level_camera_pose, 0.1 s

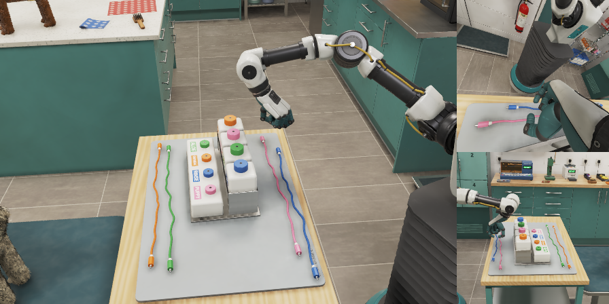R 129 756 1250, -9 98 19, 91 16 -39, 13, tips 17 27 107, 17 67 107, 6 44 74, -10 40 66, -21 39 60. Base. Camera 1741, -2 57 82, 100 3 0
R532689563491598519591516461013t500500500i500500500m500500500r500500500l500500500 B500500500

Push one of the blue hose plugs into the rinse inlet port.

R535693564492598520596513477014i500500501m500501499r500500499
